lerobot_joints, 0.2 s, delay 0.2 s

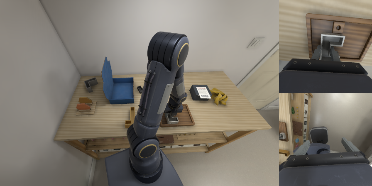R joints -9 9 14 78 -21 101 21, 398 -200 1263, 0 0 -100, 0 -100 0, 110. L joints 0 20 -28 128 -21 26 64, 316 335 907, 0 1 -100, 95 -31 0, 32. Torso joints 560. Base. Head 69 50. Camera 0 72 1569, 23 60 -77, 93 -36 0
{"right_j1.pos": -9.0, "right_j2.pos": 8.7, "right_j3.pos": 14.4, "right_j4.pos": 78.2, "right_j5.pos": -20.9, "right_j6.pos": 101.0, "right_j7.pos": 20.8, "right_grip.pos": 100, "left_j1.pos": 0.1, "left_j2.pos": 19.9, "left_j3.pos": -28.1, "left_j4.pos": 128.0, "left_j5.pos": -20.8, "left_j6.pos": 26.4, "left_j7.pos": 63.9, "left_grip.pos": 29, "t1.pos": 559.8, "forward.pos": 0.0, "left.pos": 0.0, "turn_left.pos": 0.0, "pan.pos": 68.9, "tilt.pos": 49.9}

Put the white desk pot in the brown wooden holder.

{"right_j1.pos": -9.0, "right_j2.pos": 8.7, "right_j3.pos": 14.4, "right_j4.pos": 78.2, "right_j5.pos": -20.9, "right_j6.pos": 101.0, "right_j7.pos": 20.8, "right_grip.pos": 100, "left_j1.pos": 1.0, "left_j2.pos": 21.6, "left_j3.pos": -27.8, "left_j4.pos": 128.1, "left_j5.pos": -20.5, "left_j6.pos": 24.3, "left_j7.pos": 63.5, "left_grip.pos": 19, "t1.pos": 559.8, "forward.pos": 0.1, "left.pos": 0.0, "turn_left.pos": 0.0, "pan.pos": 68.9, "tilt.pos": 49.9}
